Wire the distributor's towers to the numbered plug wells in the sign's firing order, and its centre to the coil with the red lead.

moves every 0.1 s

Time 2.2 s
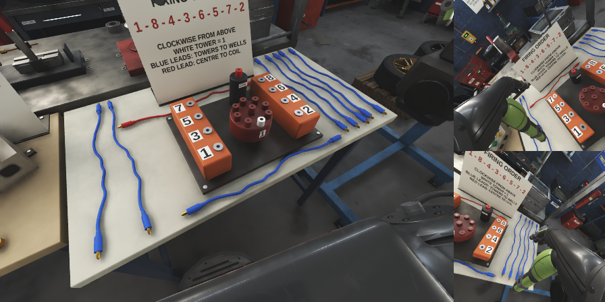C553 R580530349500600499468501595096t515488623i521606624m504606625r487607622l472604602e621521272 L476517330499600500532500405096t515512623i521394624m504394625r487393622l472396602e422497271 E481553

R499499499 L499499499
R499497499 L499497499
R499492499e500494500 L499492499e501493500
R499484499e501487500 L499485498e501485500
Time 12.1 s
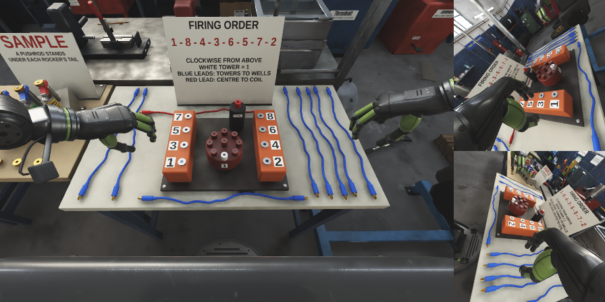C557 R584592317494599491412499547040t515519624i524574625m506575625r490540566l479539560e634548243 L447596317514597520418523448039t515480624i524426625m506425625r490460566l478461560e366551243 E500557

R485531489502486501500 L468533485500513505500
R485530489503486501500 L467532486499514506500
R485531488503486500500 L468530487499515506500
R485532487503486499500 L468529486497515506500
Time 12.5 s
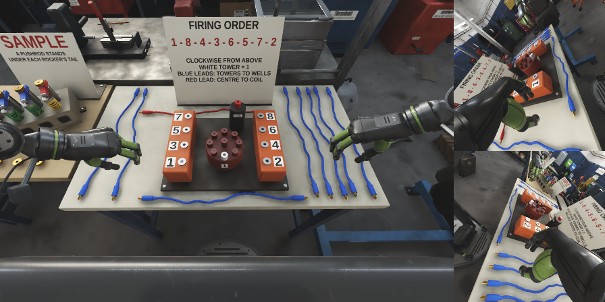C557 R577608312495600493403497524040t515519624i524574625m506575625r490540566l479539560e634541246 L431612309510598516406515468039t515480624i524426625m506425625r490460566l478461560e366550235 E500557

R485531487503486499500 L468526487496515506500
R485530487503487499500 L470524487495515506500
R487527488503488499500 L474521489494514506500
R489525489503490498500 L478519491494512506500
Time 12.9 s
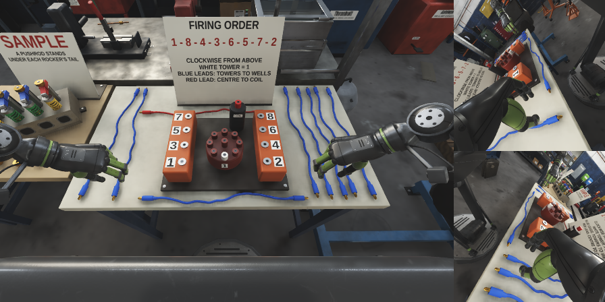C557 R571621306498600497400498505040t515519624i524574625m506575625r490540566l479539560e632538254 L419623304504600506401505488039t515480624i524426625m506425625r490460566l478461560e366550236 E500557

R492522491503492498500 L483516494494510505500
R495519493503493499500 L489514496495508504500
R498512496502496499500 L494509498
L498503499
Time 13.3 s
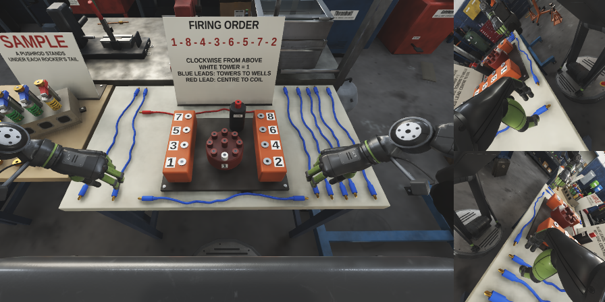C557 R569628304500600500400500497040t515519624i524574625m506575625r490540566l479539560e631537259 L414628302500600500400500497039t515480624i524426625m506425625r490460566l478461560e366552240 E500557

R500500499 L500500499500501500500
hold
hold
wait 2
R501498499 L500498499
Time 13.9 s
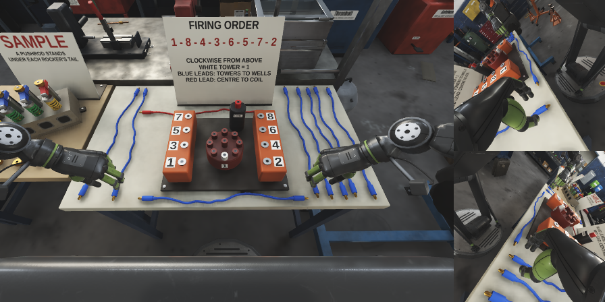C557 R569628304500600500400500497040t515519624i524574625m506575625r490540566l479539560e630537260 L414628302500600500400500498039t515480624i524426625m506425625r490460566l478461560e366552241 E500557

hold
L500498498
R500499498
hold
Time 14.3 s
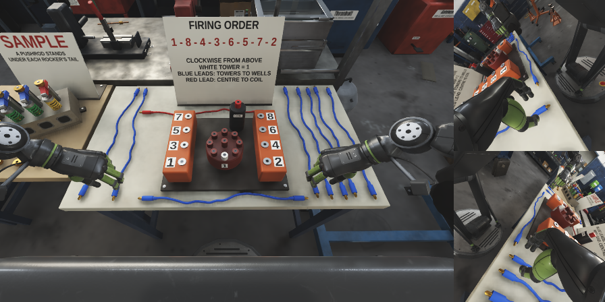C557 R569628304500600500400500497040t515519624i524574625m506575625r490540566l479539560e631537259 L414628302500600500400500498039t515480624i524426625m506425625r490460566l478461560e366552240 E500557

hold
R500506499t500506500i500495500m500496500
R500514500500499500500
R501516500t500506500i500495500m500496500
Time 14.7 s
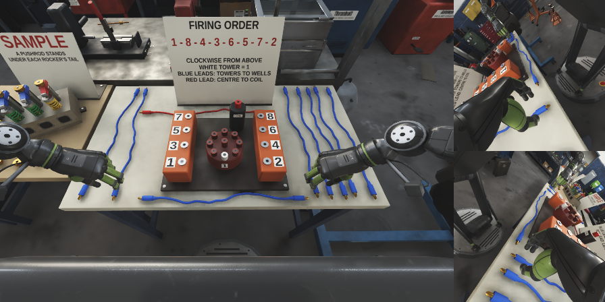C557 R569632304500600500400500496031t515524624i524570625m506571625r490540566l479539560e630538261 L414628302500600500400500498039t515480624i524426625m506425625r490460566l478461560e366552240 E500557

R501514499i500496500m500496500
R501512499t500503500i500498500m500499500
R500508499t501513497i499493499m500494499r500501498l500500498
R500504499t500504499i500497500m500498500r500501500l500500499
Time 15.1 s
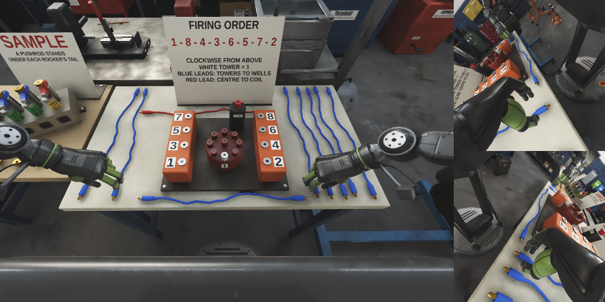C557 R570636304500600500400500496023t515529624i524566625m506568625r490540566l479539559e629540264 L414628302500600500400500498039t515480624i524426625m506425625r490460566l478461560e366552240 E500557

Rt500498500i500501500l500500501
Rr500500501l500500501
hold
hold
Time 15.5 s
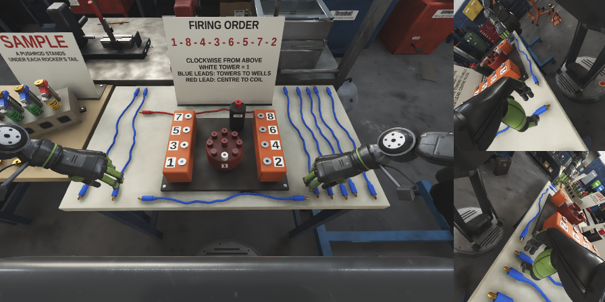C557 R570637304500600500400500496024t515527624i524567625m506567625r490541566l479539560e629540264 L414628302500600500400500498039t515480624i524426625m506425625r490460566l478461560e366552240 E500557

R500501499
R500504499
R500505499
R500505499
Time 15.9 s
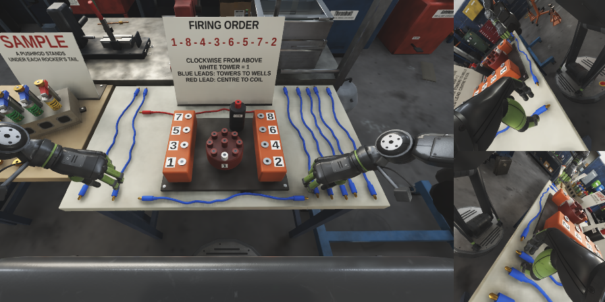C557 R570639304500600500400500496025t515527624i524567625m506567625r490541566l479539560e629541265 L414628302500600500400500498039t515480624i524426625m506425625r490460566l478461560e366552240 E500557

R500505499
R500505499
R500505499
R501499499
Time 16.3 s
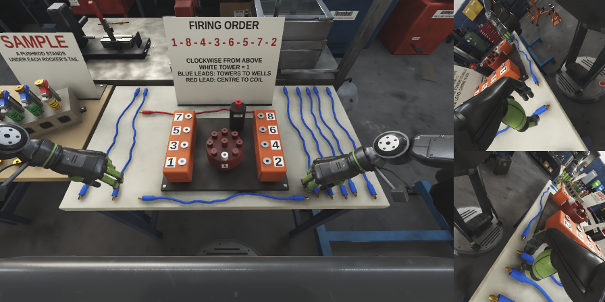C557 R570640304500600500400500496025t515526624i524566625m506567625r490541566l479539560e629541267 L414628302500600500400500498039t515480624i524426625m506425625r490460566l478461560e367552240 E500557

hold
hold
hold
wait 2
R499498501t500505500i500495500m500496500
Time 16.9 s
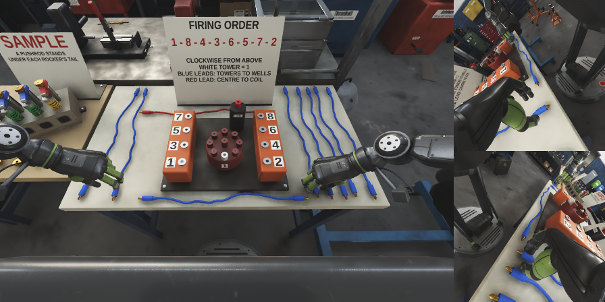C557 R570640304500600500400500496025t515527624i524567625m506567625r490541566l479539560e629541266 L414628302500600500400500498039t515480624i524426625m506425625r490460566l478461560e366552240 E500557

R498497501
R499499501i500495500m500496500
Rt500504500i500495500m500496500
R500500499t500503500i500495500m500496500
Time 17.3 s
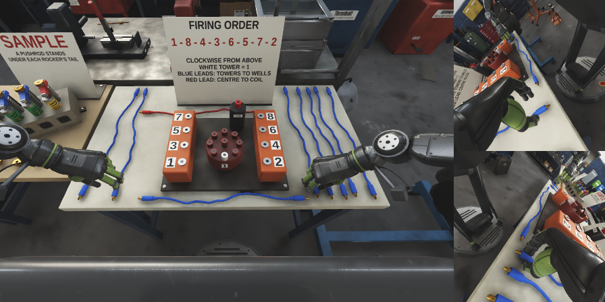C557 R569640304500600500400500496015t515532624i524561625m506562625r490541566l479539560e628541267 L414628302500600500400500498039t515480624i524426625m506425625r490460566l478461560e366552240 E500557

Rt500503500i500495500m500496500
Rt500499500i500499500m500495500
Rt500503499i500498499m500499499
Rt501508498i499496499m500498499r500500498l500500498
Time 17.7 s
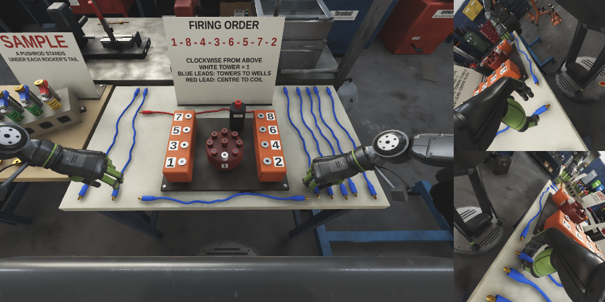C557 R569640304500600500400500496012t515531624i524559626m506559625r490541566l479539560e628541267 L414628302500600500400500498039t515480624i524426625m506425625r490460566l478461560e366552240 E500557

Rt501513496i499494498m500497498r500500497l501500497
Rt501513496m500496498
R501498495i499493498m500495498r500500497l501501497
R501498489r500500497
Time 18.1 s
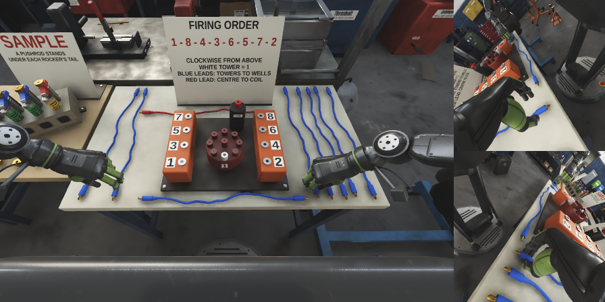C557 R569639304500600500400500496010t515534624i524559626m506560625r490541563l479539557e629541266 L414628302500600500400500498039t515480624i524426625m506425625r490460566l478461560e366552240 E500557

R501498479500501500500l501500498
R501497470500502500500r500500497l500500498
R501497469
R501499472500501500500r500501497l500500498e507508470
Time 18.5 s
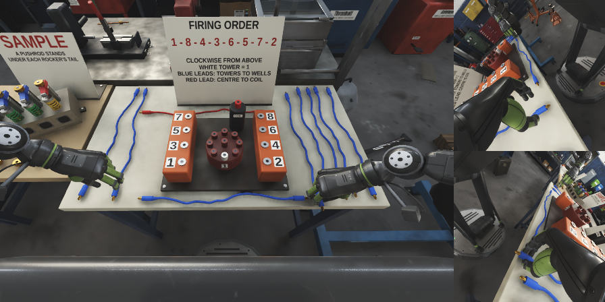C557 R569639293500600500400500498010t515534624i524558626m506560625r490540559l479540554e632543255 L414628302500600500400500498039t515480624i524426625m506425625r490460566l478461560e366552240 E500557

R501500475e504501478
R500500480500501500500t502511497r500501498l500501498
R500499485
R500499491
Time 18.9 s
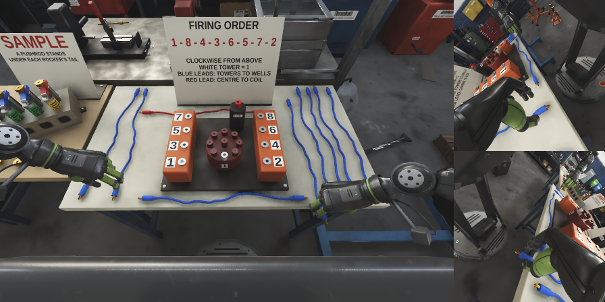C557 R569639285499600500400499499010t515534624i524558626m506559625r490541557l478541552e633542248 L414628302500600500400500498039t515480624i524426625m506425625r490460566l478461560e366552240 E500557

Rr499501499l500501499
hold
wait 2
Rt501506499i499496499m500497499
R500501500499499500500t500501500i500499500m500499500
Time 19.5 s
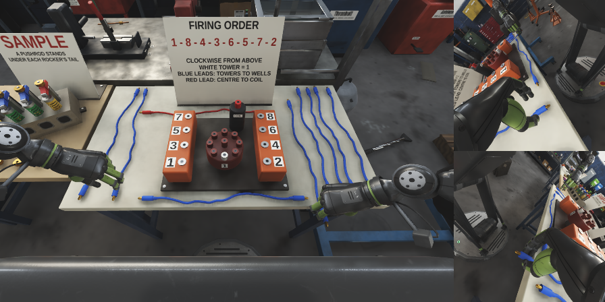C557 R569639284500600500400500499010t515534624i524558626m506559625r490542556l478542551e633541248 L414628302500600500400500498039t515480624i524426625m506425625r490460566l478461560e366552240 E500557

R500502500498497500500t500498500i500502500m500502500
R501503500498495500500t500496500i500504500m500504500e502513498
R502504500498495499500t500491499i500512499m500510499r500500502l500499501
R500503501498496499500m500508500r500500504l500499504
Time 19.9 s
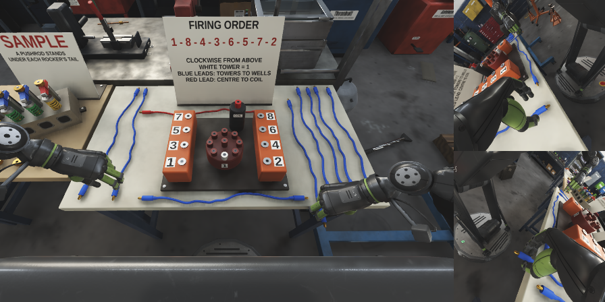C557 R569640284500600497400500493019t515529624i524563626m506564625r490542557l478541551e634546248 L414628302500600500400500498039t515480624i524426625m506425625r490460566l478461560e366552240 E500557

R499501501499498500500t500495500i500507500r500499503l500499503
R500500500r500498506l501499505
Ri499499500
Rr500499505l500500503
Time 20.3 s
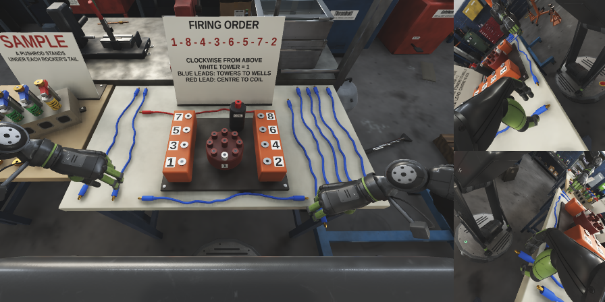C557 R569641284501600496400500491030t515524624i524570626m506569625r490540563l478540556e634546250 L414628302500600500400500498039t515480624i524426625m506425625r490460566l478461560e366552240 E500557

Rl500500502
Rr500500502
Rl501500501
Rl501500501
Rt500505500i500495500m500495500l501499501
R500501500500502500500
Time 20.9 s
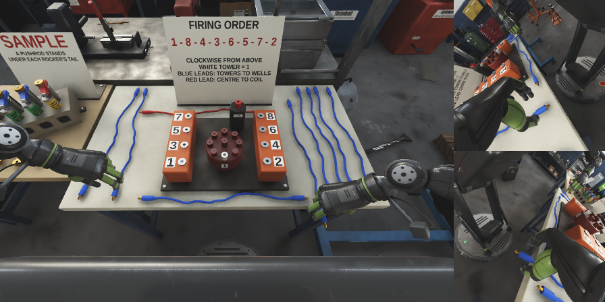C557 R569641284501600496400500491028t515525624i523568625m506568625r490540566l479539559e634546250 L414628302500600500400500498039t515480624i524426625m506425625r490460566l478461560e366552240 E500557

R500502500500503500500i500495500m500495500
R500501500500502500500t500504500i500495500m500495500
Rt500504500i500495500m500495500
Rt500504500i500495500m500495500
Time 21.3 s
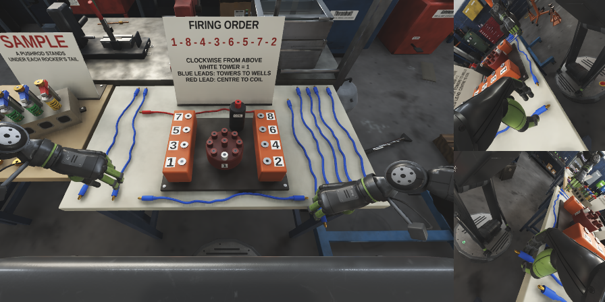C557 R569641284500600496400500494016t515531624i523562626m506561625r490540566l479539559e634546250 L414628302500600500400500498039t515480624i524426625m506425625r490460566l478461560e366552240 E500557

Rt500504500i500495500m500495500
Rt500499500i500495500m500495500
Rt500503499i500498499m500499499
Rt501509497i499497498m500497498r500500498l500501499
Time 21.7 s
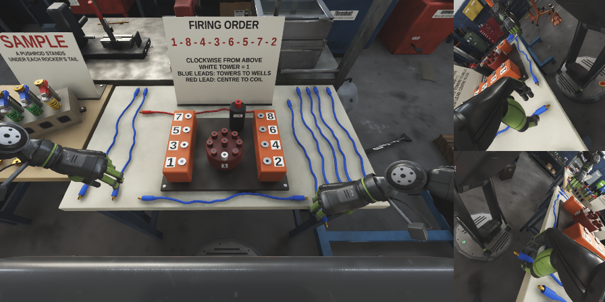C557 R569641284500600496400500494012t515530625i524557626m507558626r490540566l479539559e634546250 L414628302500600500400500498039t515480624i524426625m506425625r490460566l478461560e366552240 E500557

Rt502516495i499496498m499496497r500500497l501500497
Rt502516495i499495498m499494497
Ri499494498r500500497l501500497
Rt501513496i499493498r500500497
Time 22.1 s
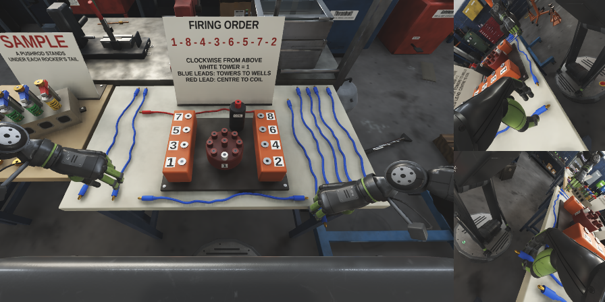C557 R569641284500600496400500494010t515533624i523559625m506558625r490540563l479539556e634546250 L414628302500600500400500498039t515480624i524426625m506425625r490460566l478461560e366552240 E500557

Rl500500498
R500497499t501518494i499491497m500492496r500500497l500500498e501505494
R497488498500500501500t504532486i497484493m499485492l500501498e504523472
R494479497t506544475i496477489m499478488r500501498
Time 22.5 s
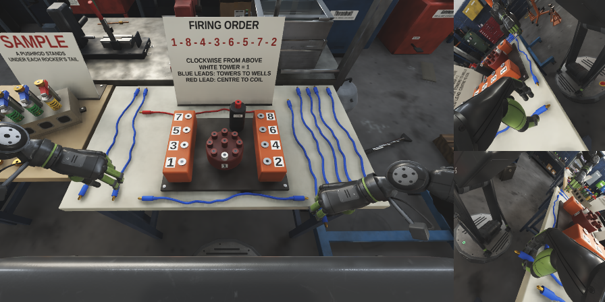C557 R569639284500600496400500494009t515534624i524558625m506558625r490540560l479540554e634550244 L414628302500600500400500498039t515480624i524426625m506425625r490460566l478461560e366552240 E500557

R491474497502498504500t507544474m499478487r500501498l500501498
R485470497504494509500i496476488
R480470497505491512500m500478487r500501498l500501498
R477470500506490513500t506543474
